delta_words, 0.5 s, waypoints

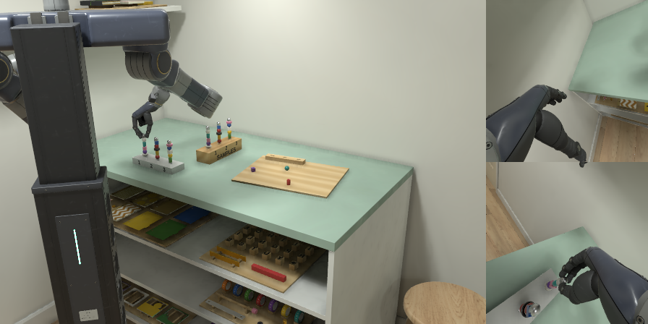R -405 562 1787, 1 100 0, -98 1 19, 6, tips 15 36 124, 24 58 126, 6 56 125, -10 40 59, -21 40 54. L -722 437 1651, 0 100 0, 17 0 -99, 96, tips 15 12 123, 21 -106 124, 4 -106 125, -13 -107 122, -28 -104 102. Base. Camera 683, -1 36 93, 100 2 0

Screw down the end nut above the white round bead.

R left 1 near 1 cw 54 close 6t501510497i498494498m500496498r500501498l500501497 L right 0 B500500500
